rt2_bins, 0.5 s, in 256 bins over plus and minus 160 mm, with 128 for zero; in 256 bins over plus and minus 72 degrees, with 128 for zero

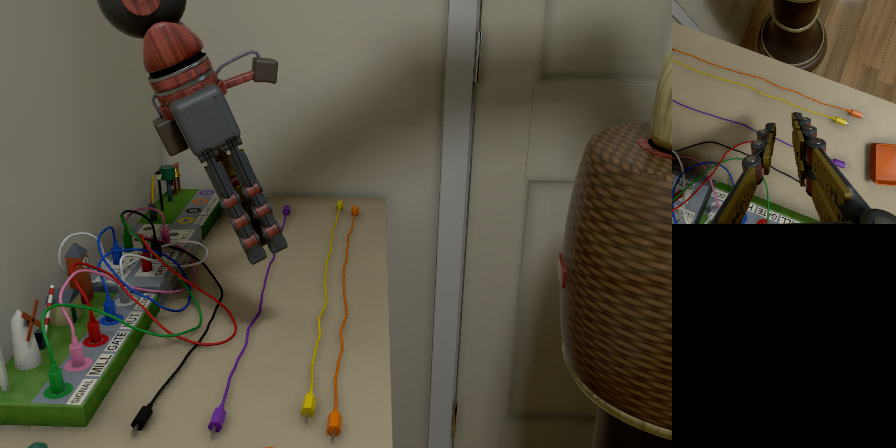R 566 239 149, -31 -17 -94, -51 86 2, 21. Base. Camera 342 902 433, 19 -91 -36, -98 -20 -1

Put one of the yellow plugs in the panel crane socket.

0 99 160 123 144 109 190 214 128 128 128
